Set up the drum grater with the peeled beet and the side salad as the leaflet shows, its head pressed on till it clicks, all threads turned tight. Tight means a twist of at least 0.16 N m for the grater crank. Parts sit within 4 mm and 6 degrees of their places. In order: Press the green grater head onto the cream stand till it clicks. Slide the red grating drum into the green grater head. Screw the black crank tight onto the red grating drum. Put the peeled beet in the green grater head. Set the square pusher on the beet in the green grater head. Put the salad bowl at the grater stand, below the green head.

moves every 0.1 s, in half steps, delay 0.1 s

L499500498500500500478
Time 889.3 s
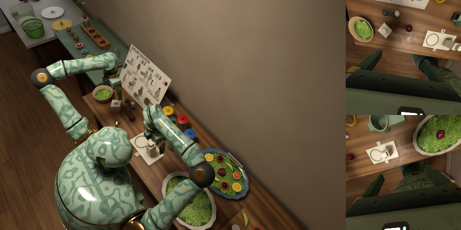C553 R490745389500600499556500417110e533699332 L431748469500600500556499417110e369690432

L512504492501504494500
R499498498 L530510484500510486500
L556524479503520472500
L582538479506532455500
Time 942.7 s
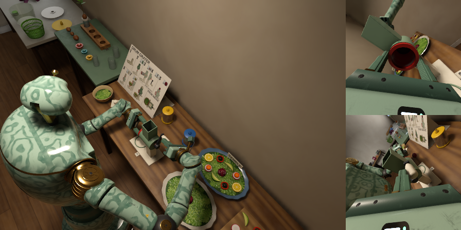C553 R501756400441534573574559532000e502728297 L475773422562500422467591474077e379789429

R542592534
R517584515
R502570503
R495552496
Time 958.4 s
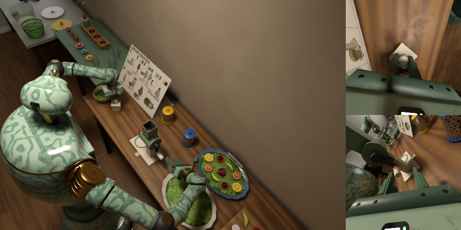C553 R508790391441533574574559532049e499740300 L422802495504600492410500457024e347736499

R513464462 L510420486500492500500
R509468467 L520410472500484500500
R508478476 L530410458498480501500
R506488487 L538418448498482501500
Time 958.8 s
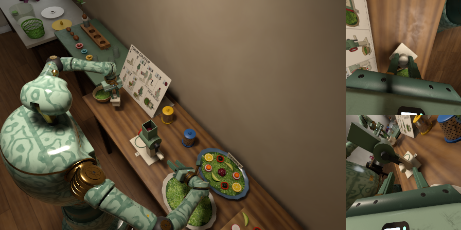C553 R511784384442533575574559531049e498735294 L423787493505600493412501453024e348730501

R503494493 L543424442500482500500
R501496497 L545424438500482500500
L546426436498484501500
L548428435498484501500
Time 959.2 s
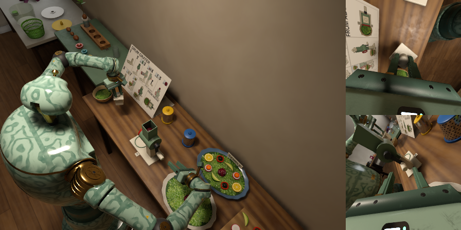C553 R512781381442533574574559531049e498734293 L433767480506600494421501439024e360722502

L549430433500484500500
L549434433499484498500
L550436431499484498500
L552436430499484498500
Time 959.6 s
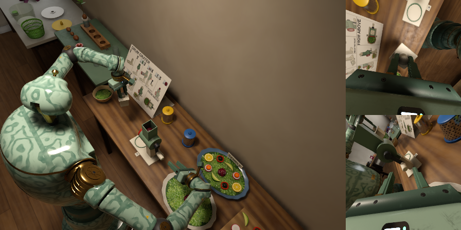C553 R512781381442533574574559531049e498734293 L444752465506600494428500430024e376711501

L550440428500484500500
L552442427498484501500e572448459
L552444427499484498500e572452452
L554446426499484498500e565452447
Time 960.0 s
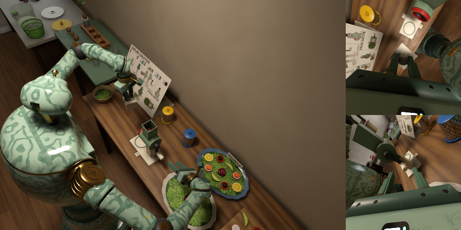C553 R512781381442533574574559531049e498734293 L455739450506600495438500422024e393698493

L555452425499484498500e562454442
L557454423499484498500e560458436
L552462427500486500500
L549468433500488500500
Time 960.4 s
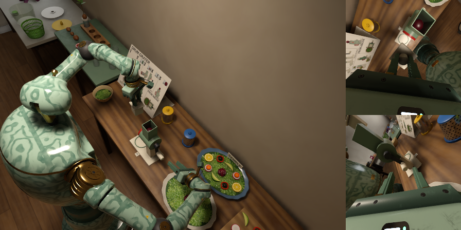C553 R512781381442533574574559531049e498734293 L467728433507600496448500414024e407688480

L542476441499488498500
L537482447499490498500
L534492453499494498500
L531500460
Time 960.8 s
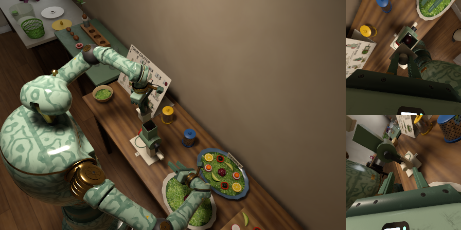C553 R512781381442533574574559531049e498734293 L477723419507600496456500410024e417682465

L521504474
L510506486
L502504496
hold
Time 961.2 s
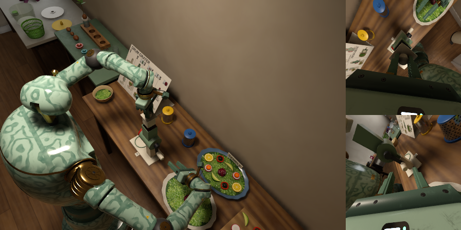C553 R512781381442533574574559531049e498734293 L482723413508600496457500410024e421682459

hold
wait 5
L497500499
hold
hold
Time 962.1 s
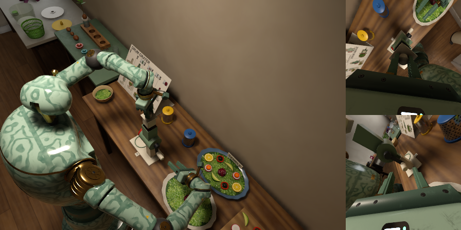C553 R512781381442533574574559531049e498734293 L482724413508600496457500410024e421682459

L498498501
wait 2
L498504501501500497500
L497508502501500494500
L496510501502498496500
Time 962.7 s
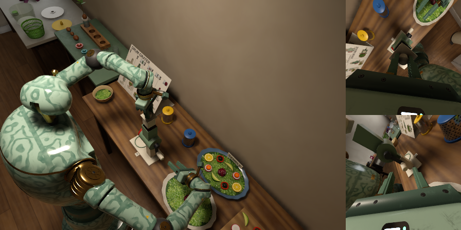C553 R512781381442533574574559531049e498734293 L482724413508600496457500410024e421683460

L498512501
L499514498
L500514500
L498514501
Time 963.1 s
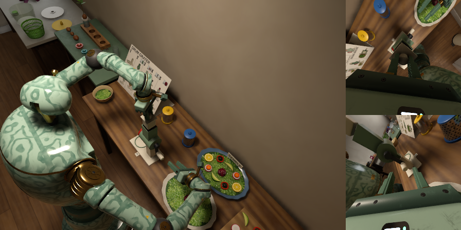C553 R512781381442533574574559531049e498734293 L482727413510599497458502409024e420684461

L497512499
hold
hold
L500496500
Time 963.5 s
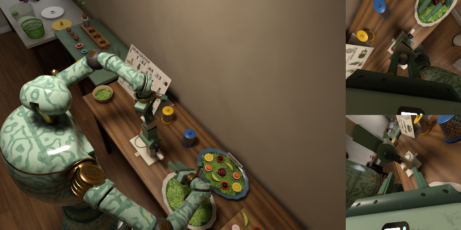C553 R512781381442533574574559531049e498734293 L482729413511599497458502409024e421685462

L498488501
L497480499
L497480499
L499482498
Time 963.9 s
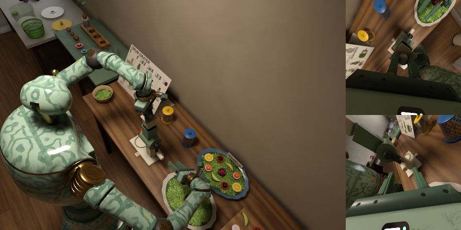C553 R512781381442533574574559531049e498734293 L481726414510599497458502409024e420684461

L499484498
hold
L500496500
hold
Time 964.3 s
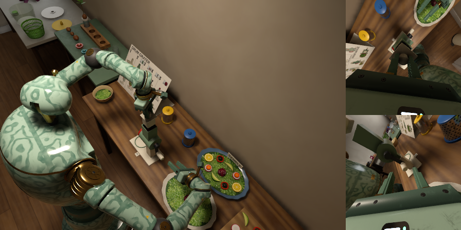C553 R512781381442533574574559531049e498734293 L482724413510599497458502409024e420682460

hold
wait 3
L497504499501502497500
L497508499
L497510499499500498500
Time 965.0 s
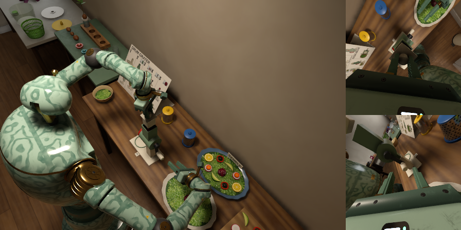C553 R512781381442533574574559531049e498734293 L482724413511599498457503410024e420682461

L500512500
L500514500
L497514499
L497514499
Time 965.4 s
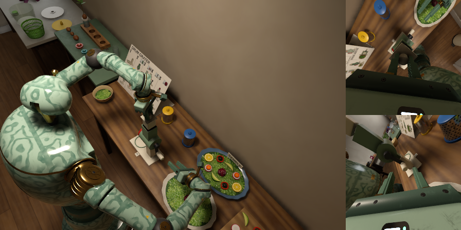C553 R512781381442533574574559531049e498734293 L482728413512599497457502410024e420684462

L500512500
L500506500
hold
hold
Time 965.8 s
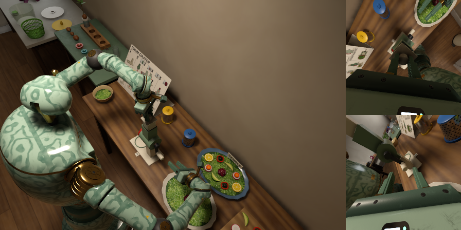C553 R512781381442533574574559531049e498734293 L482730413512599497457502410024e420686462

L498512501
L500526500498502501500
L500530500
L500528500
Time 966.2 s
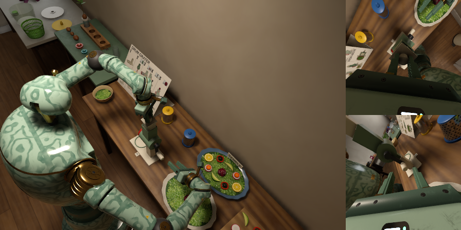C553 R512781381442533574574559531049e498734293 L482734413511599496457502410024e421688463

L498522501
L497514499500500500516
hold
hold
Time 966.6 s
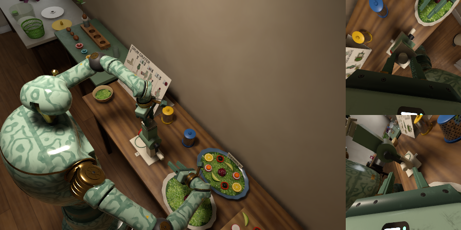C553 R512781381442533574574559531049e498734293 L482738413511599496456501410040e421691464

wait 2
L498490501
L498476501502500499492
L494452502
L487438506
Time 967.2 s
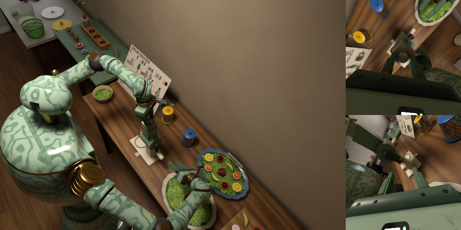C553 R512781381442533574574559531049e498734293 L482736414511599496456502410040e421689464

L471466529e474488529
L452510551
L441540566501492502500
L436552569503486505500
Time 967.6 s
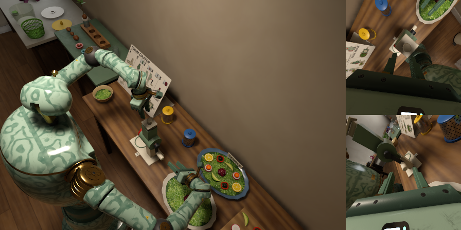C553 R512781381442533574574559531049e498734293 L476729419512599497456503410032e415686470

L434558570507482507500
L434558570507480507500
L436556569507480507500
L434558570507482507500
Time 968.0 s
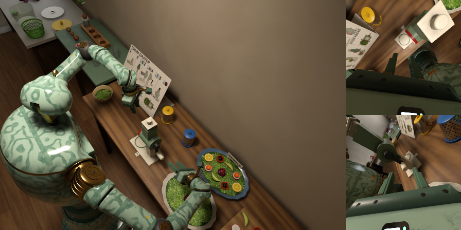C553 R512781381442533575574559531049e498734293 L462741435509600502468505405032e404690484

L432556572509482506500e442528546
L434554570509480506500
L434552570508480504500
L433552569508482504500
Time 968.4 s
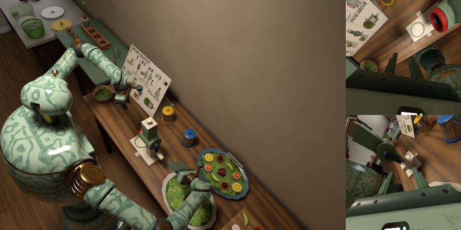C553 R512781381442533574574559531049e498734293 L448753451505600509482509402032e390696494

L433552569509482503500
L434550570509482503500
L432550572509482503500
L432550572511480505500
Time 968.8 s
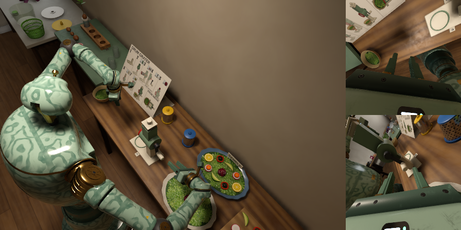C553 R512781381442533574574559531049e498734293 L435763464501599514493514401032e374702500

L432550572509480503500
L434548570509482503500
L432550572511480502500
L436548569513480501500
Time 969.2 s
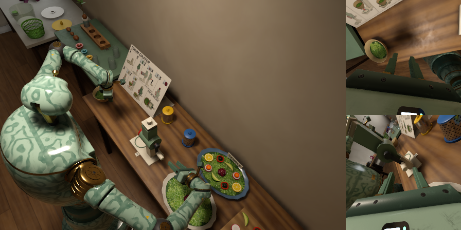C553 R512781381442533574574559531049e498734293 L419776482496598521509521403032e357709503

L440546564513480501500
L448542556511480502500
L466530539510484501500
L483518521507490500500
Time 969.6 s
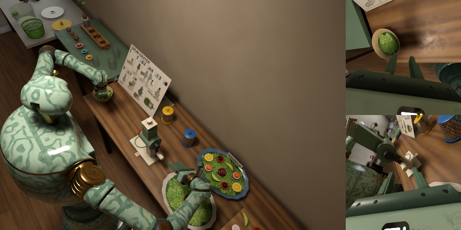C553 R512781381442533574574559531049e498734293 L407785495492596528522529407032e343715502

L493508507
L498502501
hold
hold
hold
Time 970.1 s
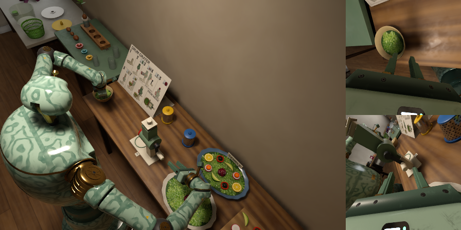C553 R512781381442533574574559531049e498734293 L404789499490595531527532409032e342716501

hold
L502498499500498500500
hold
L500500500
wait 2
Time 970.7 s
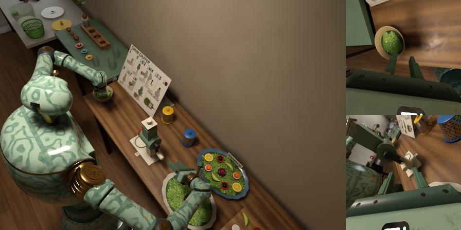C553 R512781381442533574574559531049e498734293 L404789499490595531528532410032e342716501

L495516503
L491536508
L490552514
L489560517
